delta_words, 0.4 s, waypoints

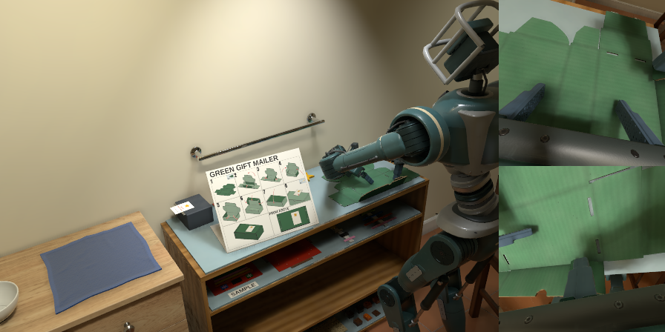R 568 959 1665, -18 98 -11, 85 21 49, 0. L 434 977 1728, 59 73 33, 49 0 -87, 109. Base. Camera 1765, -3 46 89, 100 7 0

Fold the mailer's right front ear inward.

R right 12 up 1 away 23 tipaway 0 L right 2 down 7 near 2 tipleft 1 open 1 B500500500
